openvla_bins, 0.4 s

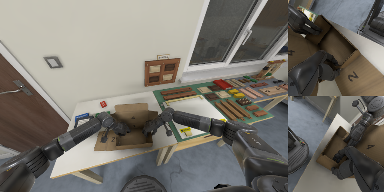R 43 270 675, 3 74 67, -100 8 -5, 20, tips 16 34 123, 24 70 127, 6 69 124, -10 42 59, -21 40 53. L -178 278 703, -30 59 75, -95 -18 -24, 25, tips 17 -42 122, 21 -56 121, -2 -108 122, -13 -106 122, -27 -103 103. Base. Camera 708, 0 -74 -67

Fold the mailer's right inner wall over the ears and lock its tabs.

125 131 130 125 105 154 75 128 121 129 128 135 129 128 132 129 128 128 128 127 128 129 128 128 128 128 128 128 27 128 128 128 128 128 128 128 128 128 128 128 128 128 128 128 128 128 128
